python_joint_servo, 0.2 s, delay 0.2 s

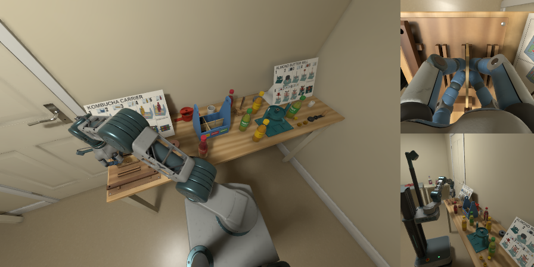R joints -53 -4 43 77 0 59 93, 416 527 70, 0 0 -100, 81 -58 0, 11, tips 0 -15 158, 16 0 158, 0 15 158, -15 0 158. Torso joints 575. Base. Camera 13 149 733, 59 -11 -80, -19 -98 0
arm.servo_j([-0.919, -0.075, 0.755, 1.352, -0.006, 1.035, 1.624])
arm.gripper.move(0.011)
arm.move_thumb(0.000, -0.015, 0.158)
arm.move_index(0.016, 0.000, 0.158)
arm.move_middle(0.000, 0.015, 0.158)
arm.move_ring(-0.015, 0.000, 0.158)
torso.move(0.575)
base.move(0.000, 0.000, 0.000)

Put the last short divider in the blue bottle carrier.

arm.servo_j([-0.919, -0.076, 0.741, 1.355, -0.006, 1.045, 1.624])
arm.gripper.move(0.000)
arm.move_thumb(0.000, -0.002, 0.151)
arm.move_index(-0.005, 0.000, 0.147)
arm.move_middle(0.000, -0.003, 0.148)
arm.move_ring(0.003, 0.000, 0.147)
